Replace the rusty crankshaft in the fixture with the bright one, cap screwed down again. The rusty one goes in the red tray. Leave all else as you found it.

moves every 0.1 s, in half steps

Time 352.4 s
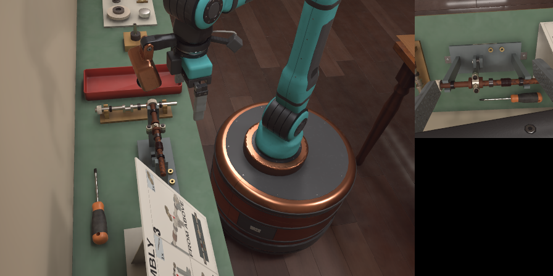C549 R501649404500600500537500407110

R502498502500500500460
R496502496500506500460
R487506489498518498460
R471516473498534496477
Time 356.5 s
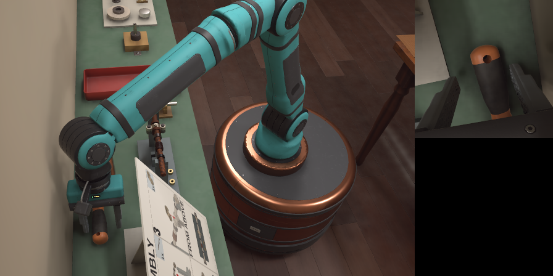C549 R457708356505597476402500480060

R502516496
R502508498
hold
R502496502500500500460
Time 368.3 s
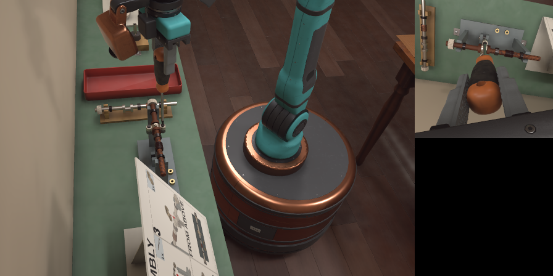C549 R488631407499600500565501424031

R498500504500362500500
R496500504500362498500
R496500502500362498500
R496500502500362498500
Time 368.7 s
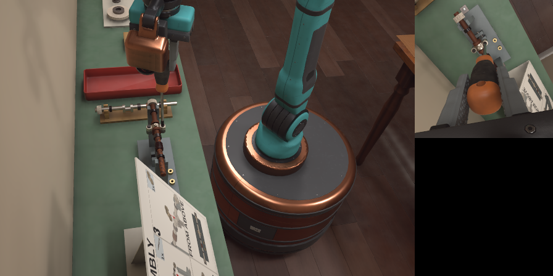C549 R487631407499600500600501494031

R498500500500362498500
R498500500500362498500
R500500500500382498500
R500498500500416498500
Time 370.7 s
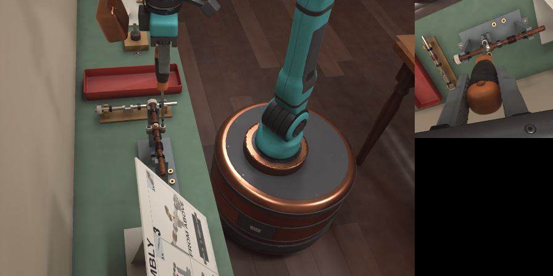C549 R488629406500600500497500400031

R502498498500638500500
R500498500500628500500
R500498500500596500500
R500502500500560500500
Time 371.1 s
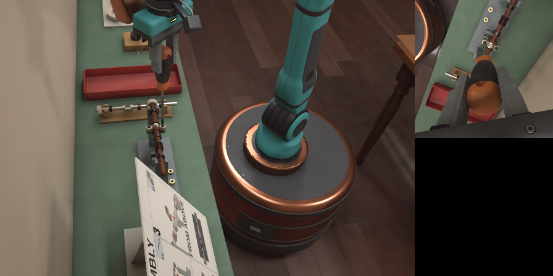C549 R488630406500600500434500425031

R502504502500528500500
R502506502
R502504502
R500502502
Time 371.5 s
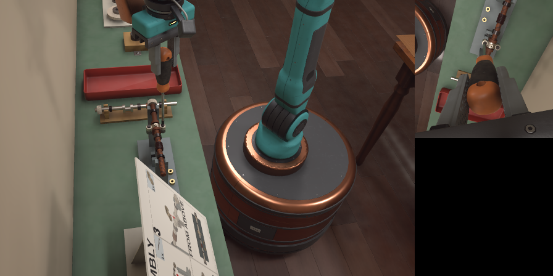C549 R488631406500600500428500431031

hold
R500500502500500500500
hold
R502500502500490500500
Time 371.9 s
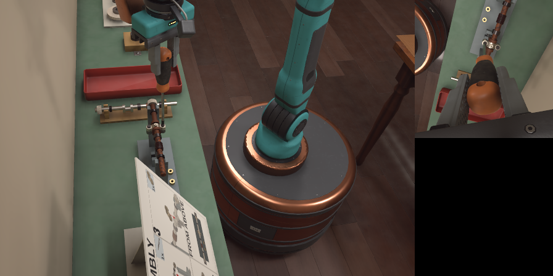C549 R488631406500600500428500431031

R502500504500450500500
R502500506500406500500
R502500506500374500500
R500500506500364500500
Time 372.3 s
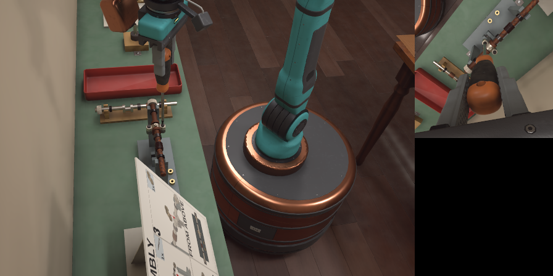C549 R488631406500600500472500404031

R500500506500362500500
R500500506500360500500
R500500506498360500500
R498500506498360500500
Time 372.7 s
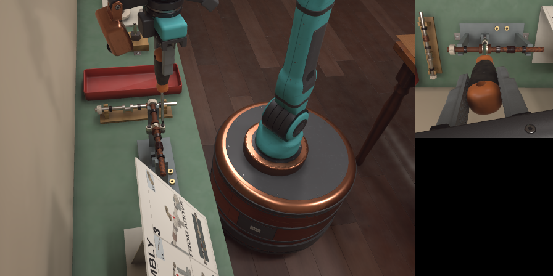C549 R488631407499600501551501414031

R498500506498362498500
R496500504500360498500
R498500502500360498500
R498500502500360498500
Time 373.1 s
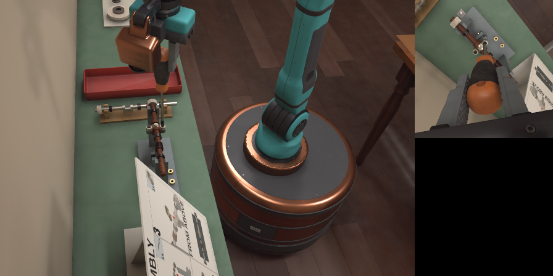C549 R488631407499600500595501468031

R498500502500362498500
R498500502500360498500
R498500500500362498500
R500500500500386498500
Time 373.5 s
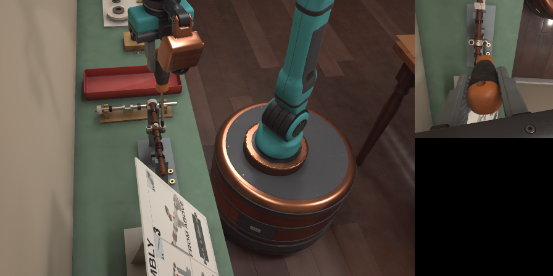C549 R487631407499600500588501547031

R500498500500422498500
R502496502500460498500
R502490502
R504488504500528498500
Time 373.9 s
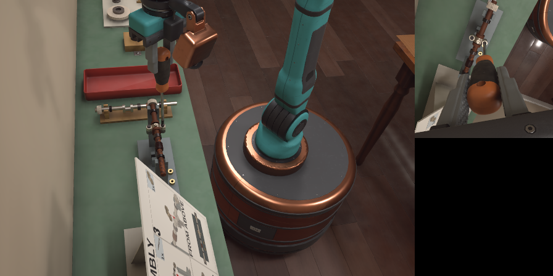C549 R487630407500600500567500574031

R504488504500576498500
R504494504500616500500
R504496504500632500500
R506496504500636502500
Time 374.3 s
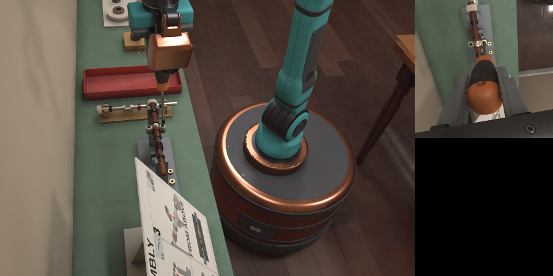C549 R487629407500600500598500519031

R506496504500638502500
R506496504500638502500
R506498502500638500500
R506498502498638500500
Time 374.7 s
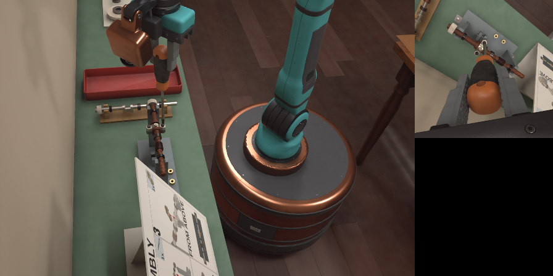C549 R488629407500600500587500450031

R506498500500638500500
R504496500500636502500
R504496498500636502500
R502496498500636500500
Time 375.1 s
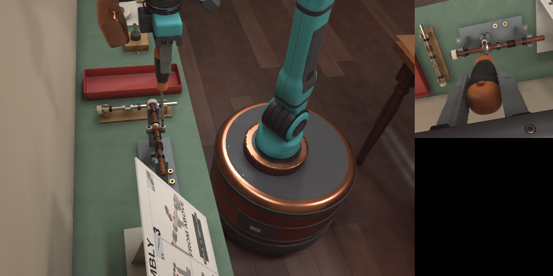C549 R488629406500600500514500401031

R502498498500638500500
R500498498500638500500
R500498498500624500500
R502498500500590500500
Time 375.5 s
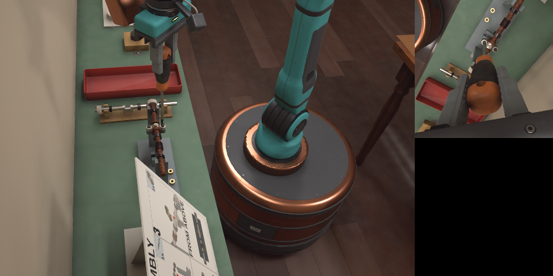C549 R488629406500600500446500416031

R502502502500554500500
R502506502
R500506502
R500504502500502500500
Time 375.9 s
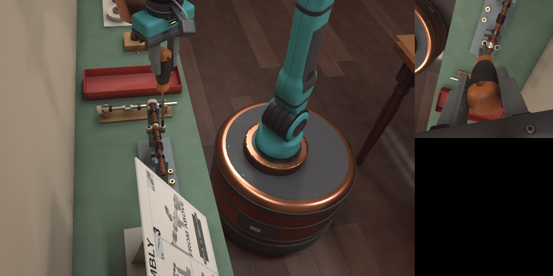C549 R488630405500600500428500431031

hold
hold
R502500504500454500500
R502500506500410500500
R502500508500372500500
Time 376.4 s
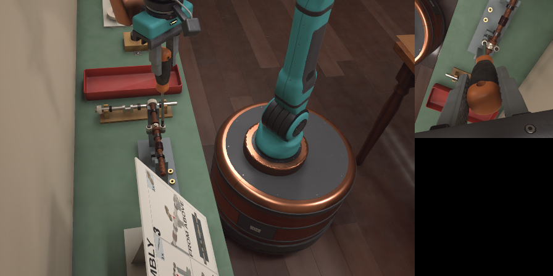C549 R488630406500600500443500418031

R502500508500362500500
R500500508500360500500
R500500506500360500500
R498500506500362500500
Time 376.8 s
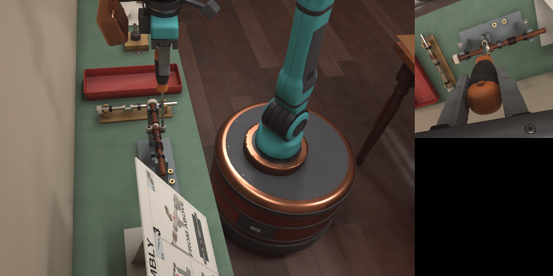C549 R488630406500600500520500402031

R498500506500360500500
R498500506500360500500
R498500504500360500500
R498500502500362500500
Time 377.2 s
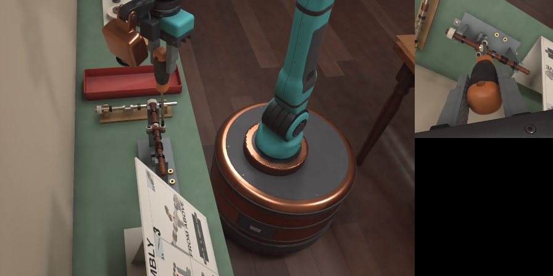C549 R488630407500600500585500448031

R498500502500360500500
R496500502500360500500
R498500502500360498500
R498500500500362498500
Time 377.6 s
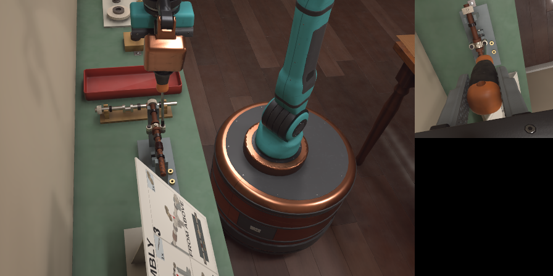C549 R487630407499600500597501526031

R498500500500384498500
R500498500500418498500
R500496502500456498500
R502490502
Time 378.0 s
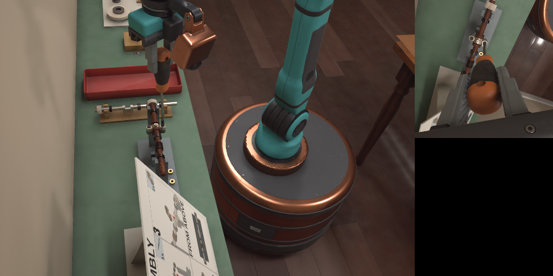C549 R487630407500600500569500573031

R504488502500522500500
R504488504500572500500
R504492504500612500500
R504496506500632500500
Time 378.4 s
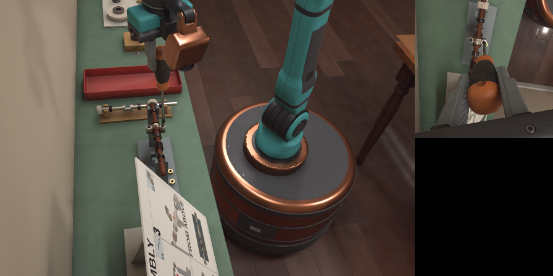C549 R487629407500600500582500557031

R504498506498636502500
R506498504498638502500
R506496504500638502500
R506496502500638500500
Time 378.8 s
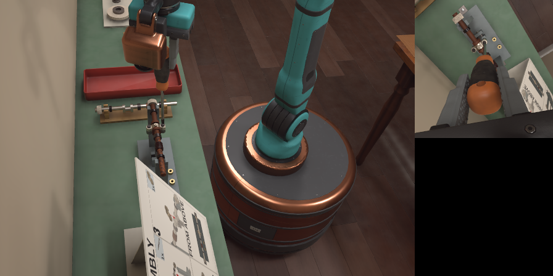C549 R488629407500600500596500470031

R506498500500636500500
R506498500500636500500
R506496500500636502500
R504496500500638500500
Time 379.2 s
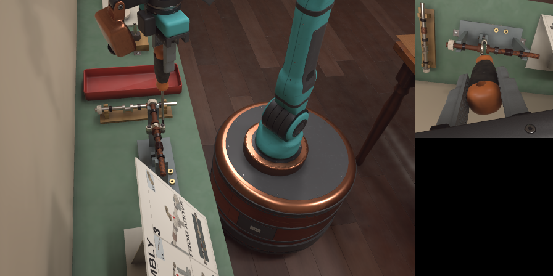C549 R488629407500600500553500415031

R502496498500638500500
R502498498500638500500
R500498498500638500500
R502498498500628500500
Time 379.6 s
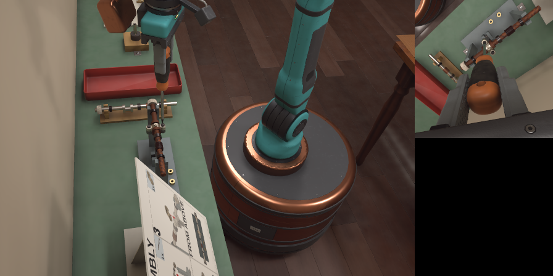C549 R488629406500600500475500403031

R502498500500594500500
R502502500500556500500
R500506502500524500500
R500506502
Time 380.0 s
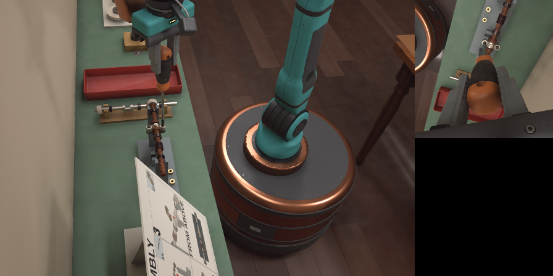C549 R488630405500600500429500429031

R500504504
R502502502500502500500
hold
R502500502
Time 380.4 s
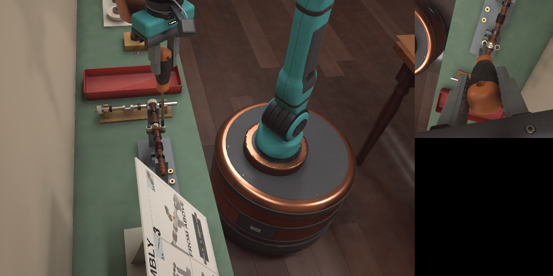C549 R488630406500600500428500431031

hold
R502500504500486500500
R502500504500444500500
R502500506500402500500
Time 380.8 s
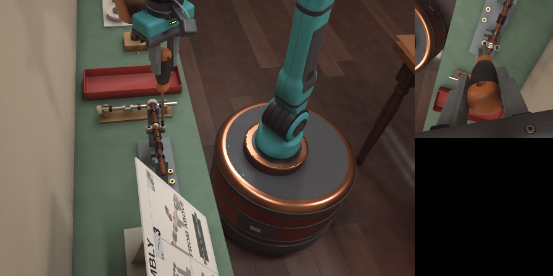C549 R488630406500600500430500429031

R500500506500372500500
R500500506500364500500
R500500506500360500500
R500500506500360500500
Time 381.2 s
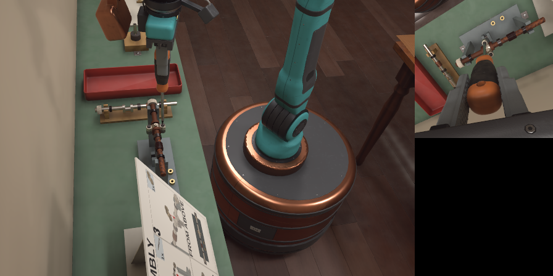C549 R488630406500600500504500400031

R500500506500360500500
R498500506500360500500
R498500506498360500500
R496500504498360500500
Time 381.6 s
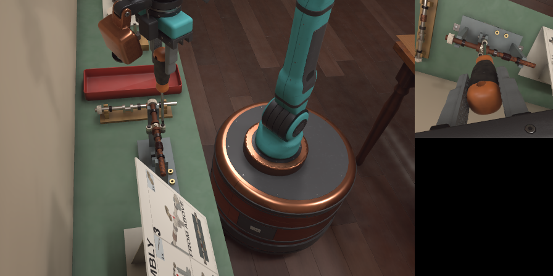C549 R488630407500600500576501435031

R496500504500362500500
R498500502500362500500
R498500500500360500500
R498500500500360498500
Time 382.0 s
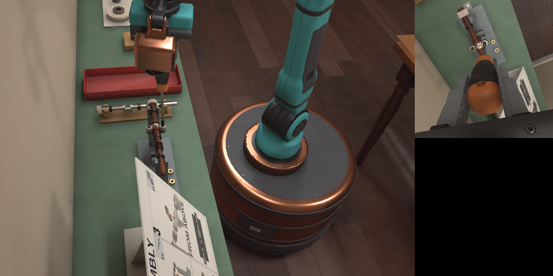C549 R487630407499600500600501510031

R498500500500362498500
R498500500500390498500
R500498500500426498500
R502494500500464500500
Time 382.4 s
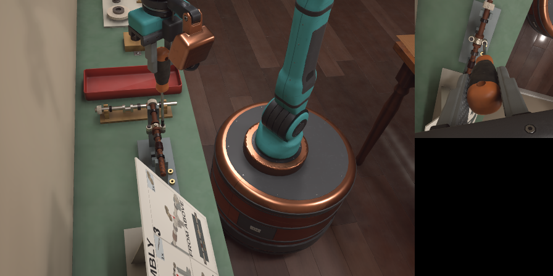C549 R487630407499600500571500570031

R502490502500488500500
R504488504500532500500
R504488506498580500500
R504494506498618500500
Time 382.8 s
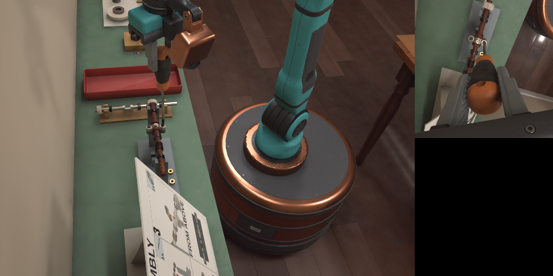C549 R487629407500600500579500562031

R504496504498634500500
R506496504500638500500
R506496504500638500500
R506498504500638500500
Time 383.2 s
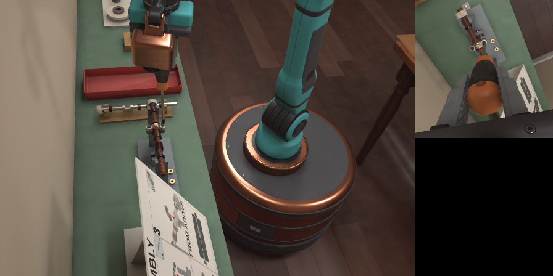C549 R487629407500600500599500486031

R506498502500636502500
R506496502500636502500
R504496500500638500500
R504496500500638500500
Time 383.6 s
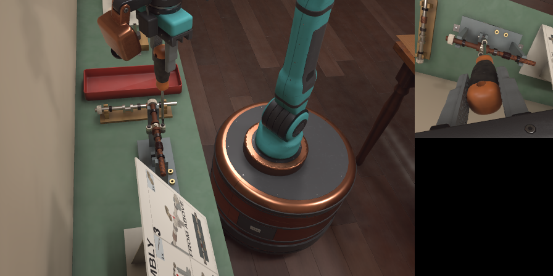C549 R488629407500600500558500419031

R502498498500638500500
R504498498500636500500
R502498498500638502500
R502496498500638500500
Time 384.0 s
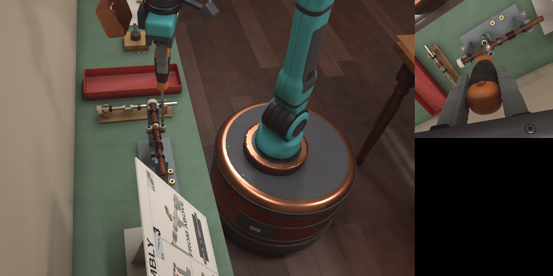C549 R488629406500600500491500400031

R500498498500622500500
R500500500500586500500
R500502502500548500500
R502506502500520500500
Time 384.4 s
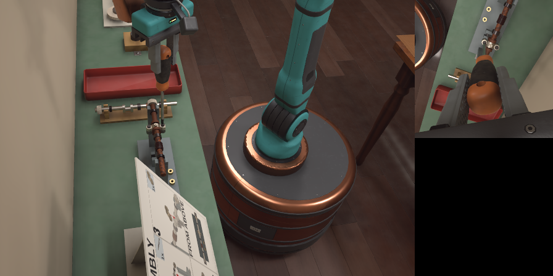C549 R488630406500600500430500428031

R502506502500508500500
hold
hold
hold
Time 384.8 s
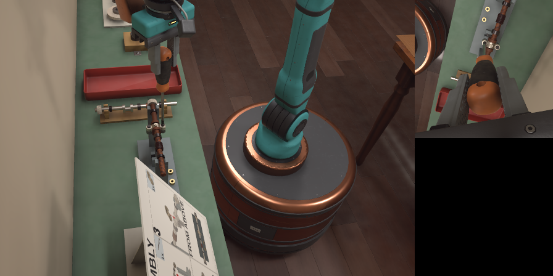C549 R488630405500600500428500431031

R502500504500454500500
R502500506500410500500
R502500506500372500500
R500500506500364500500
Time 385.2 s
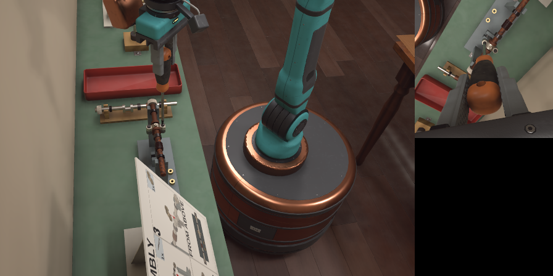C549 R488630406500600500451500413031

R500500506500360500500
R500500506500360500500
R500500506500360500500
R498500506498360500500
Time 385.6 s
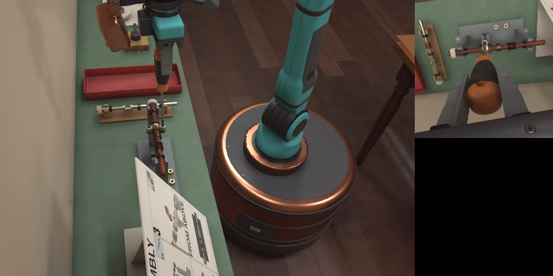C549 R488630406500600501540501408031

R498500506498362500500
R496500504500360498500
R498500502500360500500
R498500502500360500500
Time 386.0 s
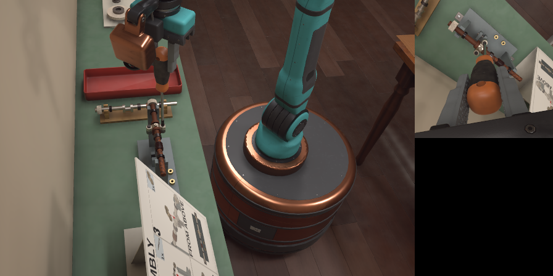C549 R488630407500600501594501466031

R498500502500362500500
R498500502500362498500
R496500500500362498500
R498500500500384498500
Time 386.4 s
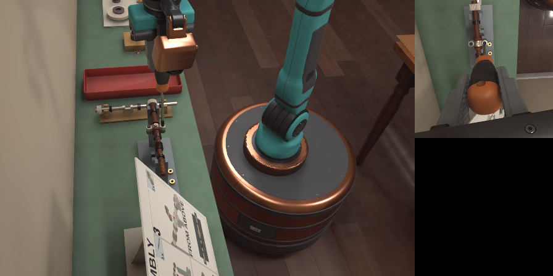C549 R487630407499600500593501536031

R500498500500418498500
R502496500500456500500
R502490502
R502488504500522500500
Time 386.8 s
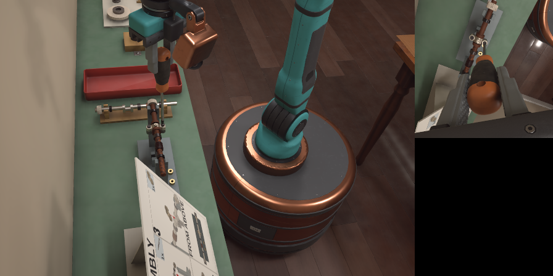C549 R487630406499600500567500574031

R504488506498572498500
R504492504500614500500
R504496504500632500500
R506496504500636500500
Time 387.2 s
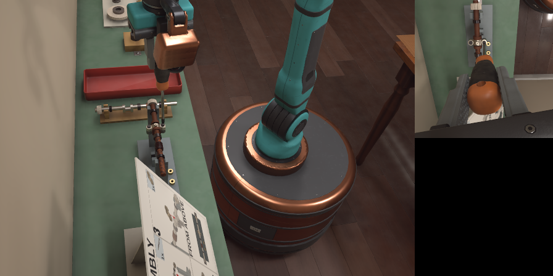C549 R487629407500600500592500540031

R506498504498636500500
R506496504498638502500
R506496502500638502500
R506496502500638500500
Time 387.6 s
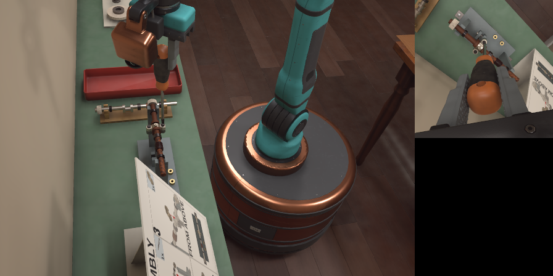C549 R488629407500600500588500452031

R504498500500638500500
R504498500500638500500
R504498500500638500500
R504498498500636500500
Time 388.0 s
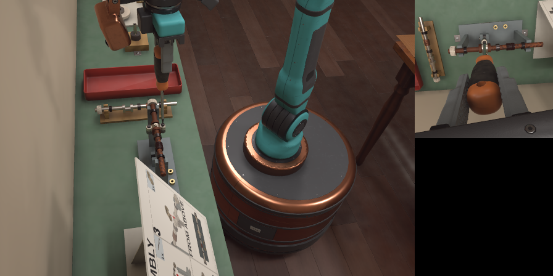C549 R488629406500600500535500406031

R502496498500636500500
R502496498500636500500
R500498498500628500500
R500500500500594500500
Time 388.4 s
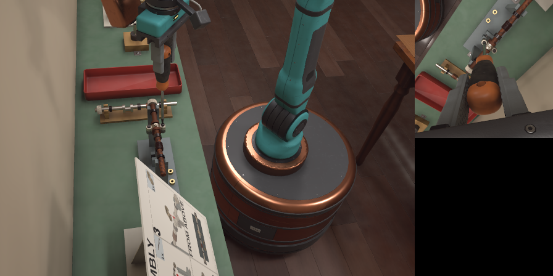C549 R488629406500600500448499415031

R500502502502558500500
R502504502
R502506502
R502504502500502500500
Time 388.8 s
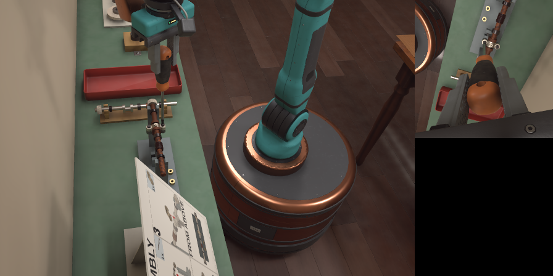C549 R488630406500600500428500431031

hold
hold
R500498502
R500492502
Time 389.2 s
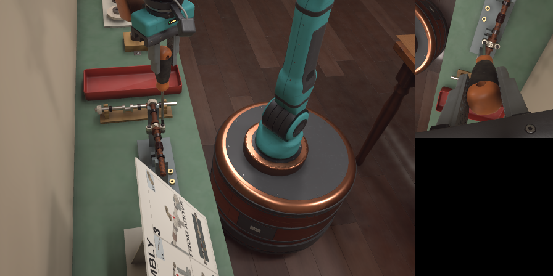C549 R488630406500600500428500431031

R502490502
hold
R504496504
R502500504
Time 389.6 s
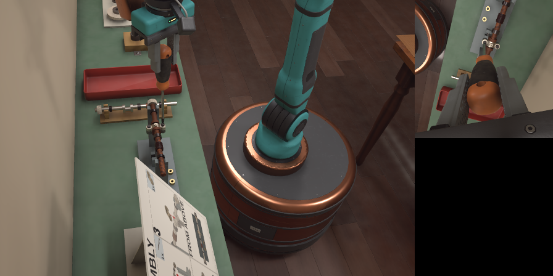C549 R488629405500600500428500431031

R500506502
R500506502
R502506502
hold
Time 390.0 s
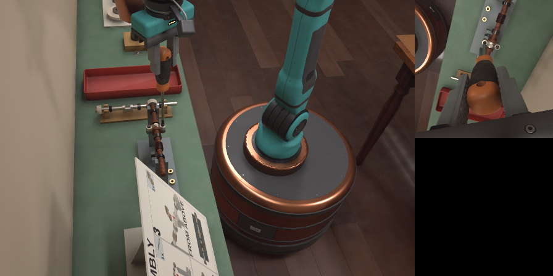C549 R488630405500600500428500431031

hold
hold
hold
R500500504500456500500
